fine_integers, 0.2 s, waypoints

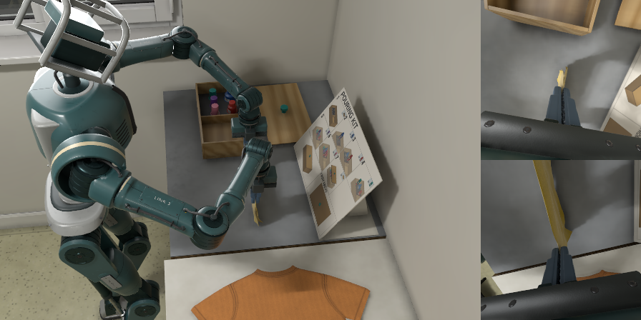R 486 -134 135, -2 1 -100, 99 -12 -2, 2. L 511 77 137, 0 0 -100, 99 -11 0, 2. Base. Camera 206 -1177 1421, 15 68 -72, 98 -20 1
48631,-13404,13477,-23414,-20680,104,211,51074,7660,13733,-23426,-20874,31,215,0,0,0

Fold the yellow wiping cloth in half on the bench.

47084,-13268,12577,-23437,-20690,125,0,49655,7850,12833,-23407,-20874,6,0,-3,2,0
